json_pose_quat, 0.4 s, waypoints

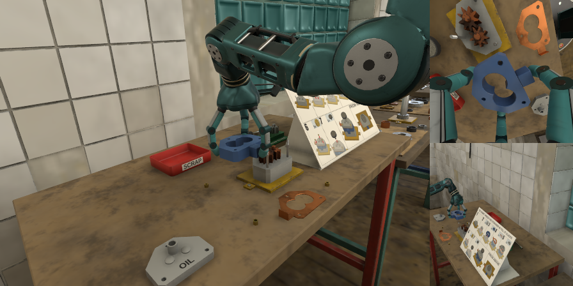R 556 -9 126, -1 -1 -100, -65 76 0, 100, tips 0 -56 152, 53 31 153, -50 29 152. Base. Camera 101 353 346, 79 -51 -34, -56 -83 -8
{"arm": {"position": [0.556, -0.009, 0.126], "rotation": [0.004, 0.343, -0.939, 0.002], "gripper": 0.100, "thumb": [0.000, -0.056, 0.152], "index": [0.053, 0.031, 0.153], "middle": [-0.050, 0.029, 0.152]}, "base": [0.000, 0.000, 0.000]}

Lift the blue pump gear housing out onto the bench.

{"arm": {"position": [0.546, 0.060, 0.086], "rotation": [0.004, 0.334, -0.943, -0.002], "gripper": 0.086, "thumb": [0.000, -0.023, 0.146], "index": [0.009, 0.004, 0.141], "middle": [-0.007, 0.004, 0.139]}}
